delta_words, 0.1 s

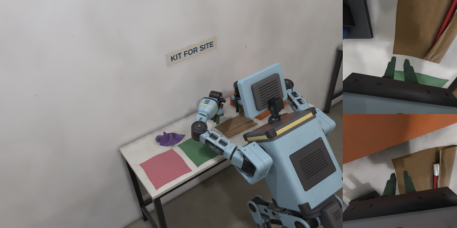R 349 1167 1636, 0 100 -1, 50 -1 -87, 20. L 168 1151 1521, -1 100 -1, 48 0 -88, 22. Base. Camera 1213, -7 56 82, 99 13 0

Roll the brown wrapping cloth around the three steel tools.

R left 1 down 2 away 1 L right 10 down 15 away 18 tipaway 0 close 3
